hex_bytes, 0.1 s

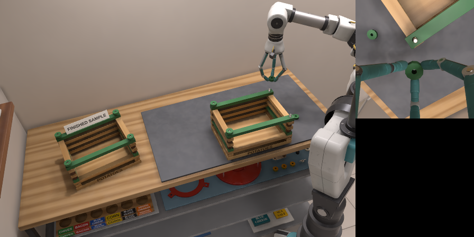R 333 945 1286, 0 100 0, -65 0 76, 23, tips 0 -19 199, 15 8 199, -15 9 199. Base. Camera 1144, -7 66 74, 99 11 0

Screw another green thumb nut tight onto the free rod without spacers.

8687E88498007FF702F31800800800800800800800800800800800800
